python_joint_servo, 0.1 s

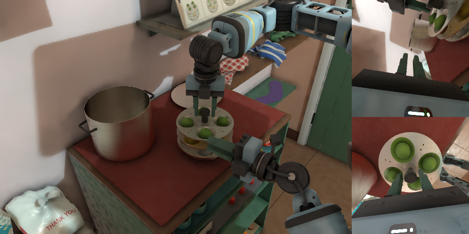R joints 106 47 -96 105 87 -83 138, 475 -229 152, 0 0 -100, -98 -18 0, 41. L joints 16 2 -54 119 -59 -44 -41, 413 -59 181, 95 -31 -1, -1 1 -100, 16. Torso joints 469. Base. Camera 304 495 699, 28 -75 -60, -95 -32 -4
right.servo_j([1.857, 0.816, -1.671, 1.831, 1.519, -1.454, 2.412])
right.gripper.move(0.041)
left.servo_j([0.282, 0.033, -0.945, 2.077, -1.026, -0.764, -0.710])
left.gripper.move(0.016)
torso.move(0.469)
base.move(0.000, 0.000, 0.000)

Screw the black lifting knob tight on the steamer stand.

right.servo_j([1.855, 0.818, -1.670, 1.831, 1.520, -1.451, 1.956])
